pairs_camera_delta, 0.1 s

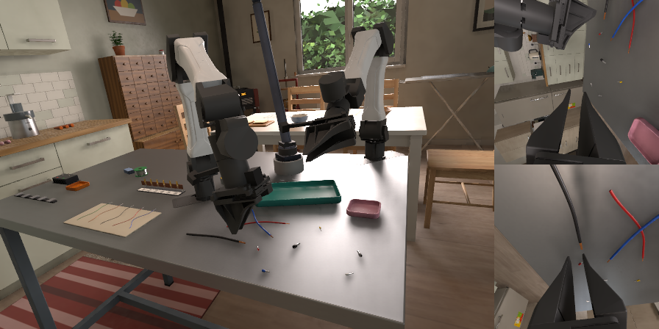R -24 128 611, 30 94 16, 51 -30 81, 17. L 137 -22 676, -35 66 -67, 44 75 50, 17. Camera 346, -11 -95 -30

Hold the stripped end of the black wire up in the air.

R: position x=+1 y=+13 z=+8 rotation rx=+0.9 ry=+0.2 rz=+0.0 | L: position x=+0 y=+0 z=+0
